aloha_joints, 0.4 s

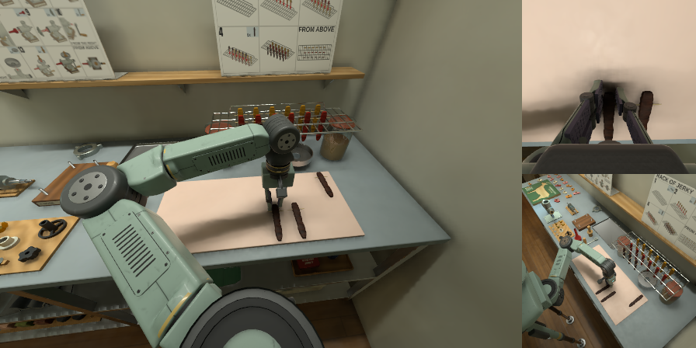R joints -50 98 74 127 74 97 103, 579 -91 29, 0 0 -100, -4 -100 0, 21. Torso joints 561. Base. Head -6 43. Camera 238 -9 476, 73 -8 -68, -11 -99 0
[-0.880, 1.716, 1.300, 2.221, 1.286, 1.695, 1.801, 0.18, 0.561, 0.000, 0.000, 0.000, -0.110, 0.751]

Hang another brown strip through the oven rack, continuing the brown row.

[-0.880, 1.716, 1.300, 2.221, 1.287, 1.695, 1.801, 0.09, 0.561, 0.000, 0.000, 0.000, -0.109, 0.751]
